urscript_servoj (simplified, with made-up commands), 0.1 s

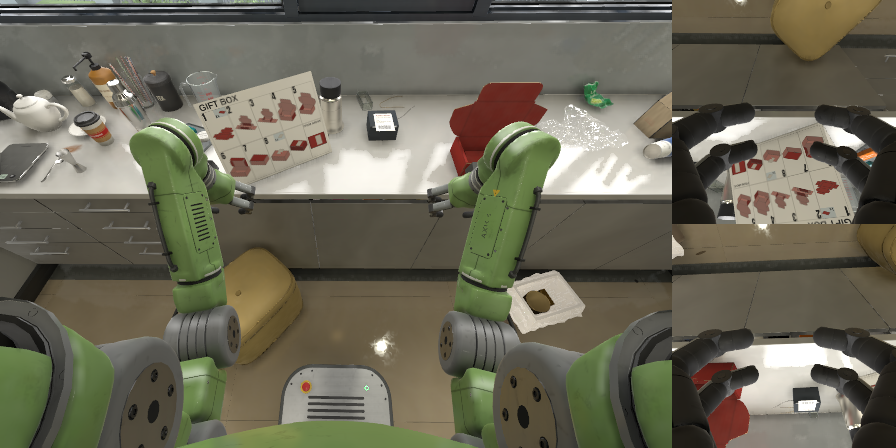R joints 13 -25 86 71 120 154 15, 499 -279 231, 30 1 -95, 0 100 1, 46, tips 18 -31 131, 18 31 130, -18 31 131, -18 -31 131. L joints 11 -21 80 76 113 160 10, 500 259 236, 31 1 -95, 1 100 1, 46, tips 18 31 131, 18 -31 131, -18 -31 131, -18 31 131. Torso joints 712. Base. Head 1 56. Camera 110 -9 746, 55 1 -83, 2 -100 -1
right: servoj([0.2219, -0.4295, 1.4985, 1.2444, 2.0880, 2.6809, 0.2626])
right: rq_move(162)
right: set_thumb([0.018, -0.031, 0.131])
right: set_index([0.018, 0.031, 0.130])
right: set_middle([-0.018, 0.031, 0.131])
right: set_ring([-0.018, -0.031, 0.131])
left: servoj([0.1956, -0.3698, 1.3953, 1.3349, 1.9662, 2.7992, 0.1674])
left: rq_move(162)
left: set_thumb([0.018, 0.031, 0.131])
left: set_index([0.018, -0.031, 0.131])
left: set_middle([-0.018, -0.031, 0.131])
left: set_ring([-0.018, 0.031, 0.131])
set_torso([0.712])
set_base([0.000, 0.000, 0.0000])
set_head([0.0166, 0.9792])

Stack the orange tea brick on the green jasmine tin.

right: servoj([0.2116, -0.4422, 1.5081, 1.2521, 2.0780, 2.6846, 0.2654])
right: set_thumb([0.019, -0.031, 0.131])
left: servoj([0.2086, -0.3755, 1.3963, 1.3402, 1.9742, 2.8000, 0.1596])
left: rq_move(161)
left: set_thumb([0.018, 0.032, 0.131])
left: set_ring([-0.018, 0.032, 0.131])
set_base([-0.014, 0.032, -0.0017])
set_head([0.0177, 0.9792])
